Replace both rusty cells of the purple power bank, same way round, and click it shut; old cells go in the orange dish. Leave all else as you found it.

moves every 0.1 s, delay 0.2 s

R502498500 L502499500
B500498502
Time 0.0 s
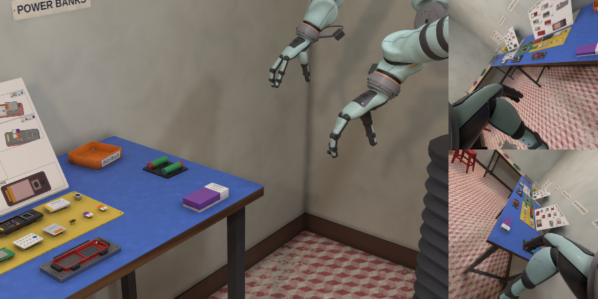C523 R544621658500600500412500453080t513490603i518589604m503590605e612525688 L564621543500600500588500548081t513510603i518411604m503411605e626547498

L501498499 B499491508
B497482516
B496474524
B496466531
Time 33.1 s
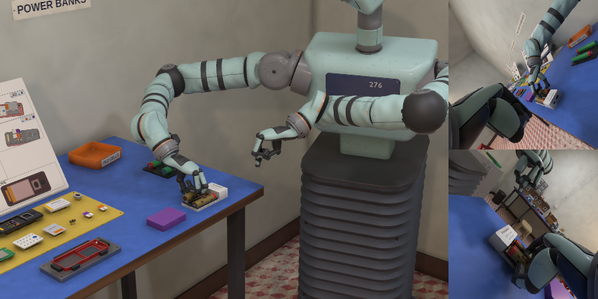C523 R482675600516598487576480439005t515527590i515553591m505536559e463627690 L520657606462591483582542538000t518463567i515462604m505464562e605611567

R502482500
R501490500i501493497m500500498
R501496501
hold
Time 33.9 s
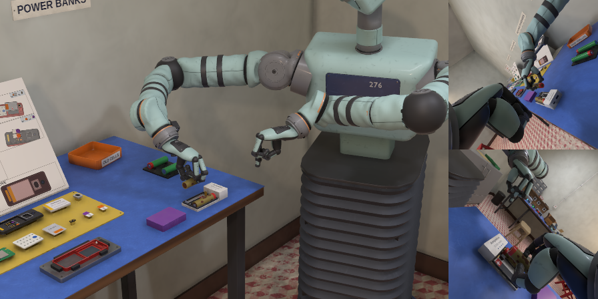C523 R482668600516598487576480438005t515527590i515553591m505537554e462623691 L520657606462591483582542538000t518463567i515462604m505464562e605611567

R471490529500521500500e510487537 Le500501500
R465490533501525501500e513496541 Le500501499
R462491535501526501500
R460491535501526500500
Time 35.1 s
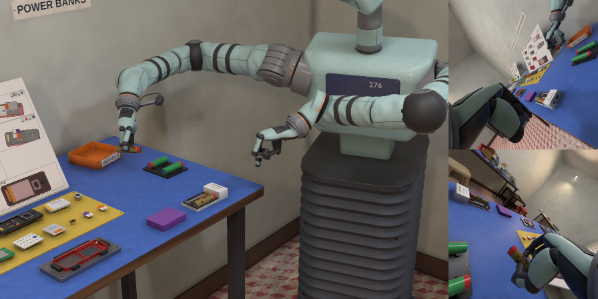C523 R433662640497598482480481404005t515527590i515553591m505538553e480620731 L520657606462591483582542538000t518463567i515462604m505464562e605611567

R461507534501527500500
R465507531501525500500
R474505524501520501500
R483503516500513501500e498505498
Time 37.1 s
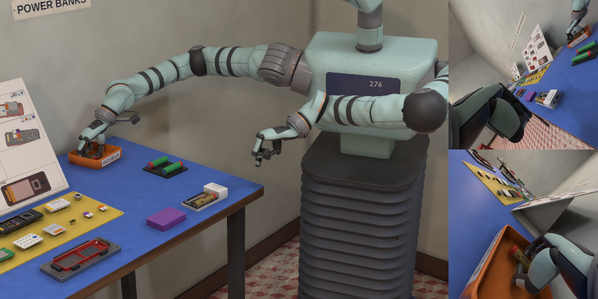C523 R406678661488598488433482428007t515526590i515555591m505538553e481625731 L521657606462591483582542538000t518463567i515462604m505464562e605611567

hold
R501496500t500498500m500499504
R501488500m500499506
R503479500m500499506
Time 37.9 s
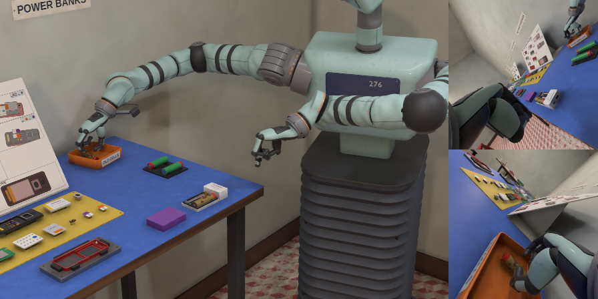C523 R408670660488598487432482428011t514523590i515557591m505536561e482621733 L520657606462591483582542538000t518463567i515462604m505464562e605611567

R508492495m500500501e500515498
hold
hold
hold
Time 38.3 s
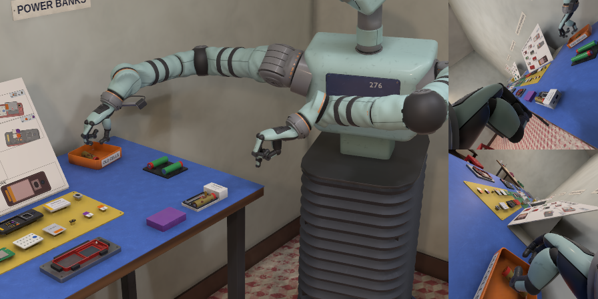C523 R412665657488598488432483428012t514522591i515557591m505536562e483626733 L520657606462591483582542538000t518463567i515462604m505464562e605611567

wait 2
Ri500501502
Rt500495507i498508509
Rt500483513i498519513
Rt500475513i498526510
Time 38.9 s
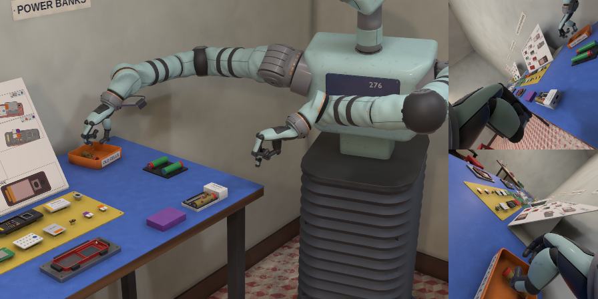C523 R412665657488598488432483428014t514521592i514559595m505536562e483626733 L520657606462591483582542538000t518463567i515462604m505464562e605611567

Rt500473505i500521503
Rt498483499i501512499
Ri501505499
hold
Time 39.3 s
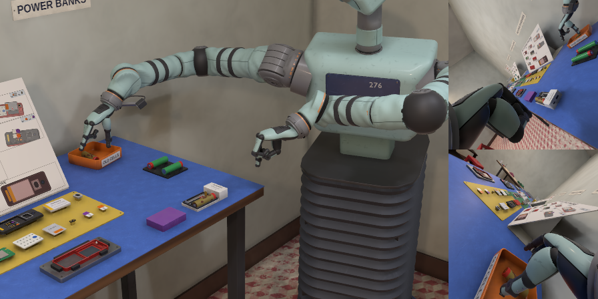C523 R412665657488598488433483428055t514493604i512586605m505536562e483626733 L520657606462591483582542538000t518463567i515462604m505464562e605611567

hold
Rt500499500
hold
hold
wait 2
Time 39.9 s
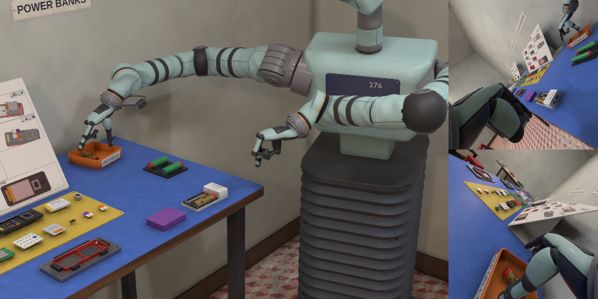C523 R412665657488598488432483428061t513489603i513589604m505536562e483626733 L520657606462591483582542538000t518463567i515462604m505464562e605611567

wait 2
R510495494500495500500t500509502i500491502
R519493486500489500500t500515502i500486502
R528492478499482500500t500516501i500485501
R535491472499477501500t500512500i500488500
R538490470499477501500t500510500i500490500
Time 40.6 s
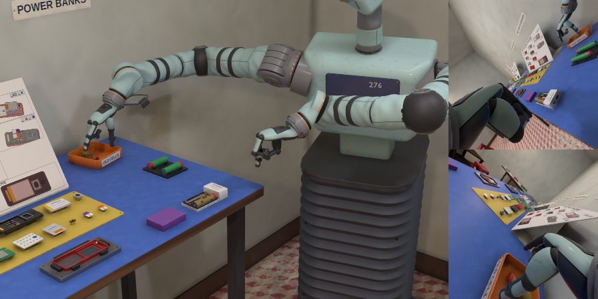C523 R417664652489598486441482421045t513499605i513578606m505536562e483626733 L520657606462591483582542538000t518463567i515462604m505464562e605611567

R539491469498477500500t500512500i500488500
R539493468498476499500t500512500i500488500
R539494468498476500500t500510500i500495500
R540496468499476500500t500502500i500494500
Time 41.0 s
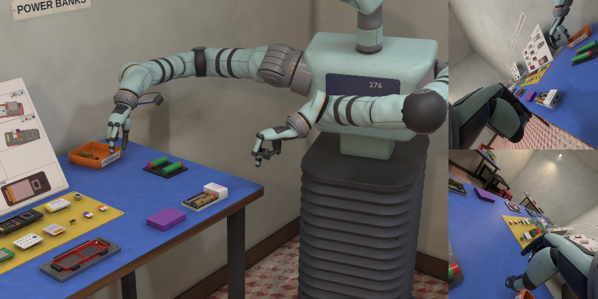C523 R434661639494598481473480406024t513513605i513564606m505536562e480626730 L521657606462591483582542538000t518463567i515462604m505464562e605611567

R540497468499475499500t500503500
R539499468498475499500t500502499i500495499
R539500468498475499500t501509498i501491498m500500498
R540501468498475499500t500502500i499500500m500500501
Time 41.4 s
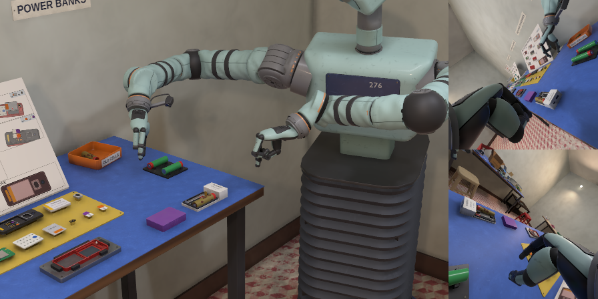C523 R454660623503598479513479403013t513520605i513557605m505536562e474626722 L520657606462591483582542538000t518463567i515462604m505464562e605611567

R540503468498476499500m500500501
R539504469498478500500i499504501m500500501
R538505469498479500500
R537507470499477499500
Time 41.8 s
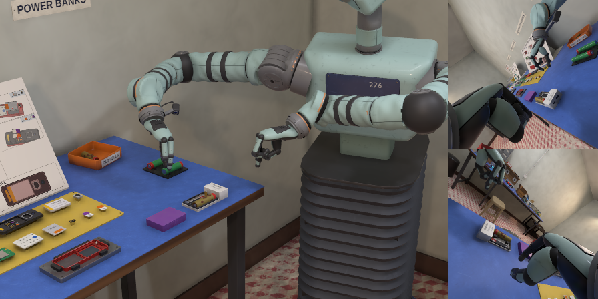C523 R469662610510597479543477413010t513523604i513556605m505536563e467624708 L520657606462591483582542538000t518463567i515462604m505464562e605611567

R535507472499476499500e490520456
R528505477498481499500e494522461
R520503484499487499500e497515471
R511500492
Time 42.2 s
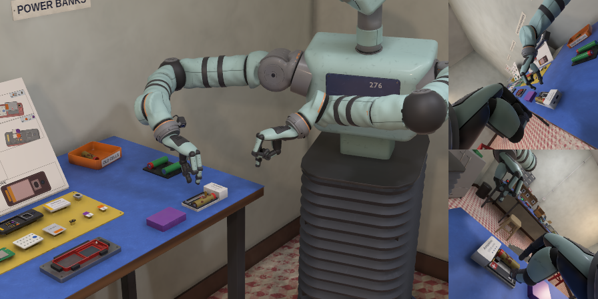C523 R485666598518597483570475433011t513522605i513556606m505536562e463629690 L520657606462591483582542538000t518463567i515462604m505464562e605611568

R505498498499498500500
hold
hold
hold
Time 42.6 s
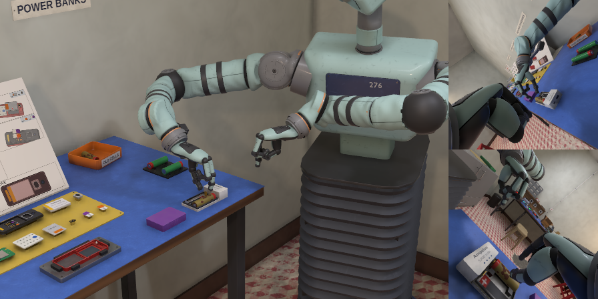C523 R489666595520597484575474439011t513522605i513556606m505536562e463631686 L520657606462591483582542538000t518463567i515462604m505464562e605611568

hold
R499508501500503500500
R497517502500505500500
R498517502
R500514502500501500500
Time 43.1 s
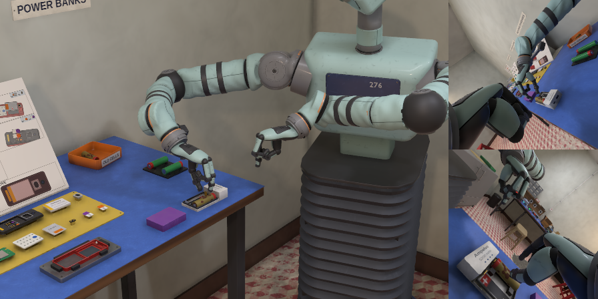C523 R488669595520597483573474437011t513522605i513556606m505536562e463633688 L521657606462591483582542538000t518463567i515462604m505464562e605611567

R501507501
hold
R502500500t500505500i501494500
hold
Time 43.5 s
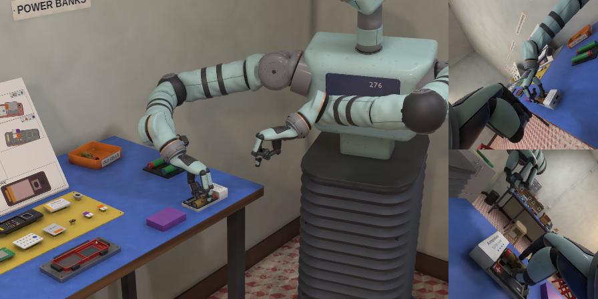C523 R487674595519597483572474436010t513523604i513556606m505536562e464635688 L521657606462591483582542538000t518463567i515462604m505464562e605611567

Rt500505500i501494500
Rt500501500i500496499
Rt500506498i501491497m500500499
Rt501511496i502486495m500500497
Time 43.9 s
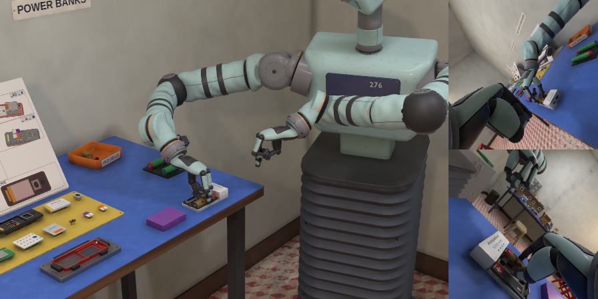C523 R487675595519597483572474436006t513526605i513554606m505536562e464635688 L521657606462591483582542538000t518463567i515462604m505464562e605611567

Rt501513496i502485495
Rm500500497
Rm500500497
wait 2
R501496501m500500497
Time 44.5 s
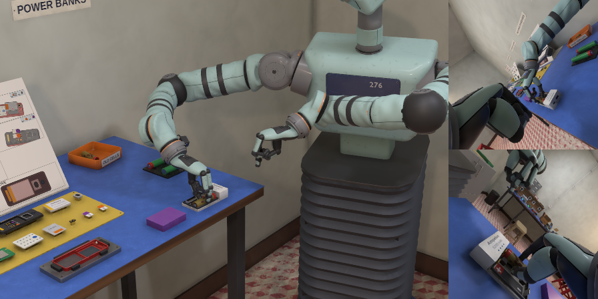C523 R487675595519597483572474436005t513527604i513552606m505537558e464635688 L521657606462591483582542538000t518463567i515462604m505464562e605611567

R501492501
R501487500
R500483501m500500498
R496477507500503500500
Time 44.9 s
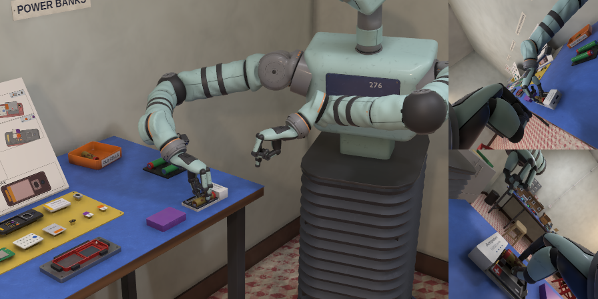C523 R487672595519597483572474436005t513527604i513552605m506537555e463634688 L520657606462591483582542538000t518463567i515462604m505464562e605611567

R489473514500508500500
R479478525501515501500m500501499e504476531
R470485533502521501500e510480543
R467488536502523501500e514489544
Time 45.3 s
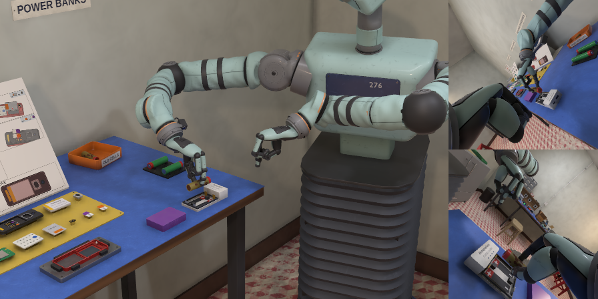C523 R481663601516597481563475427005t513527604i513552605m506537554e464625697 L520657606462591483582542538000t518463567i515462604m505464562e605611567

R465490538502523501500
R464492538503523501500
R464493538503524501500
R464495538503524501500
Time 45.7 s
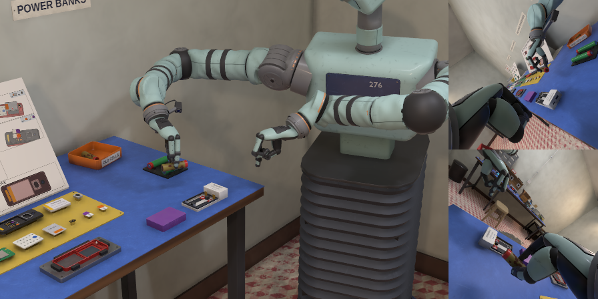C523 R465659617508597479534478409005t513527604i513552605m506538553e471622716 L521657606462591483582542538000t518463567i515462604m505464562e605611567

R464496538503524501500
R464498539503524501500
R464500539502524500500
R463501538502525500500
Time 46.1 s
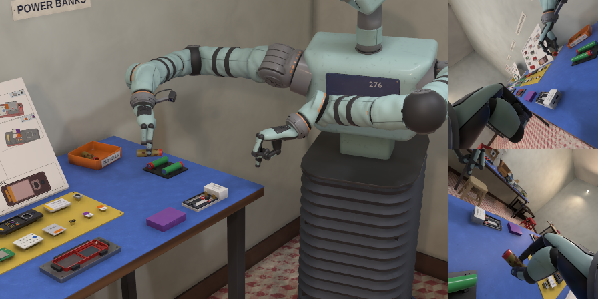C523 R448657633500598481499481402005t513527604i513552605m506538553e479624729 L520657606462591483582542538000t518463567i515462604m505464562e605611567

R463503538503524500500
R463505538503523500500
R464506538502523500500
R465507537502523500500
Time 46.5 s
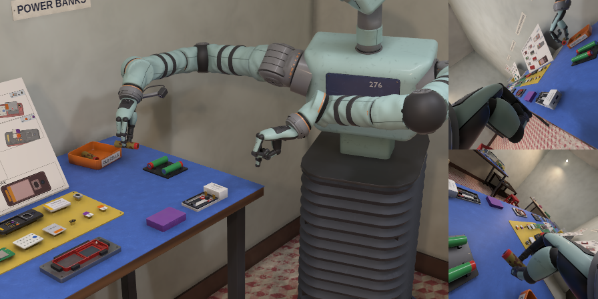C523 R431659650495599485464485408005t513527604i513552605m506538553e485623735 L520657606462591483582542538000t518463567i515462604m505464562e605611567

R467508535503523499500
R474507528502519500500
R482505520501514500500
R491502511501508500500
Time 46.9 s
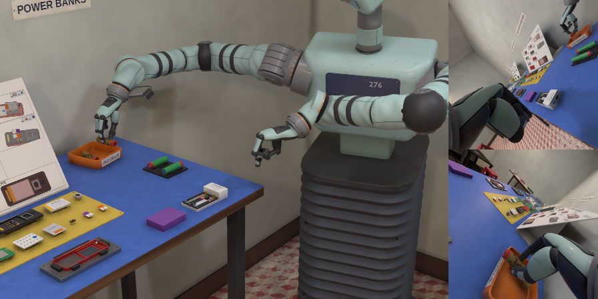C523 R416663664492599490437487424005t513527604i513552605m506538553e486623737 L520657606462591483582542538000t518463567i515462604m505464562e605611567

R498499504
hold
hold
R499507500
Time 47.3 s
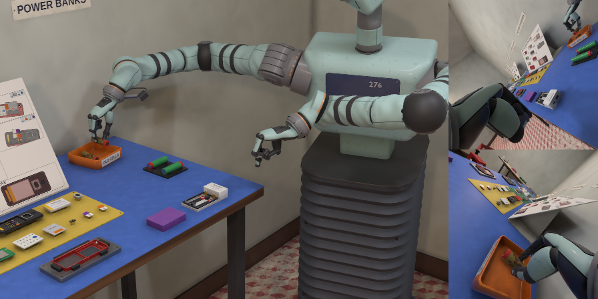C523 R413664666492599491431488428005t513527604i513552605m506538553e486623737 L520657606462591483582542538000t518463567i515462604m505464562e605611567

R497515500
R498517500
R500517500
R501512500
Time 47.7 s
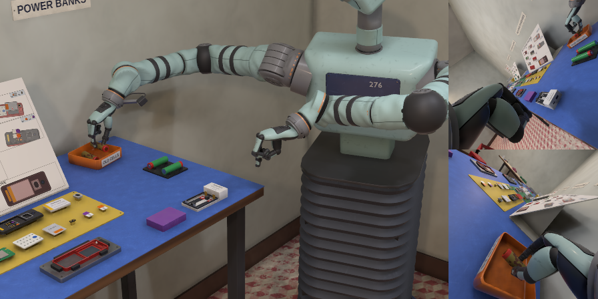C523 R412670666492599491431488428005t513527604i513552605m506538553e486626736 L520657606462591483582542538000t518463567i515462604m505464562e605611567

R501508501t501510497i502490497
Rt500503499i500497499
Rt500499500i500501500
Rt500499500i500501500
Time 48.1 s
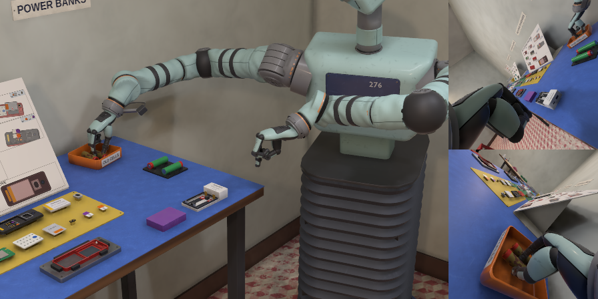C523 R412674666492599491432488428006t513526604i513552606m506538553e486628736 L521657606462591483582542538000t518463567i515462604m505464562e605611567

Rt500498500i500502500
Rt500498500i500502500
Rt500497500i500503500
hold
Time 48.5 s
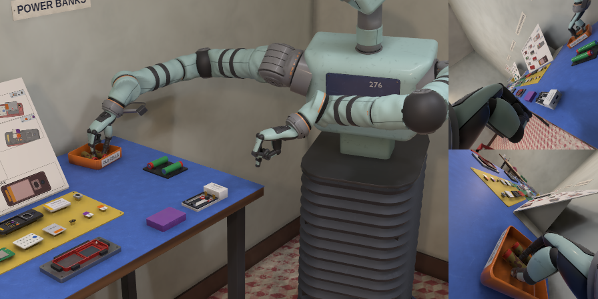C523 R412674666492599491432488428009t513524605i513555606m506538553e486628736 L520657606462591483582542538000t518463567i515462604m505464562e605611567

Rt500499500i500501500
Rm500499504
Rm500500505
Rm500500505
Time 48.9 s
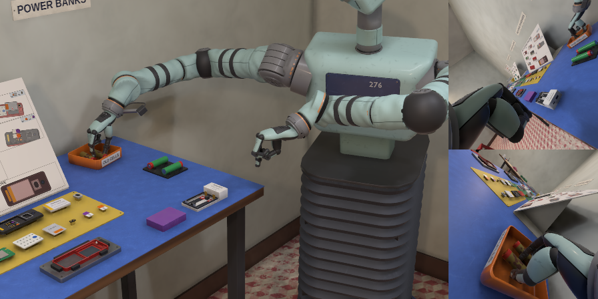C523 R412674666492599491431488428012t513522605i513557606m506537554e486628736 L520657606462591483582542538000t518463567i515462604m505464562e605611567

Rm500500503
hold
Rm500500502
R501496500
